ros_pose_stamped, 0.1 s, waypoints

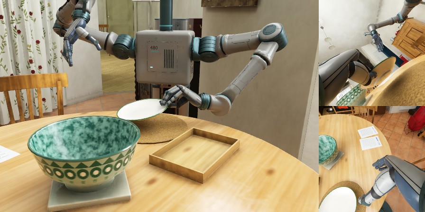R 470 -212 1005, 17 57 -80, 52 -74 -42, 93, tips 15 -10 122, 21 103 119, 4 105 123, -13 105 119, -28 101 98. L 424 71 829, 41 -81 -42, -5 44 -89, 0, tips 16 -41 121, 21 -54 121, 3 -52 122, -12 -52 119, -28 -50 106. Camera 1407 278 1146, -93 -21 -31, -22 97 0
right_pose: {position: {x: 0.4702, y: -0.2122, z: 1.0051}, orientation: {x: -0.919, y: -0.238, z: -0.162, w: 0.268}}
right_gripper: {position: 0.0931}
right_thumb: {thumb_x: 0.0148, thumb_y: -0.0097, thumb_z: 0.1220}
right_index: {index_x: 0.0213, index_y: 0.1034, index_z: 0.1191}
right_middle: {middle_x: 0.0039, middle_y: 0.1051, middle_z: 0.1229}
right_ring: {ring_x: -0.0126, ring_y: 0.1054, ring_z: 0.1195}
right_little: {little_x: -0.0284, little_y: 0.1015, little_z: 0.0984}
left_pose: {position: {x: 0.4243, y: 0.0707, z: 0.8287}, orientation: {x: -0.133, y: 0.833, z: -0.511, w: 0.166}}
left_gripper: {position: 0.0000}
left_thumb: {thumb_x: 0.0162, thumb_y: -0.0413, thumb_z: 0.1210}
left_index: {index_x: 0.0206, index_y: -0.0545, index_z: 0.1209}
left_middle: {middle_x: 0.0029, middle_y: -0.0522, middle_z: 0.1221}
left_ring: {ring_x: -0.0120, ring_y: -0.0516, ring_z: 0.1187}
left_little: {little_x: -0.0275, little_y: -0.0496, little_z: 0.1061}

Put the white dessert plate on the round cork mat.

right_pose: {position: {x: 0.4699, y: -0.2121, z: 1.0052}, orientation: {x: -0.919, y: -0.238, z: -0.162, w: 0.268}}
left_pose: {position: {x: 0.4176, y: 0.0756, z: 0.8036}, orientation: {x: -0.147, y: 0.858, z: -0.469, w: 0.148}}
left_thumb: {thumb_x: 0.0175, thumb_y: -0.0782, thumb_z: 0.0970}
left_index: {index_x: 0.0187, index_y: -0.0282, index_z: 0.1069}
left_middle: {middle_x: 0.0049, middle_y: -0.0413, middle_z: 0.1163}
left_ring: {ring_x: -0.0116, ring_y: -0.0486, ring_z: 0.1174}
left_little: {little_x: -0.0277, little_y: -0.0498, little_z: 0.1058}
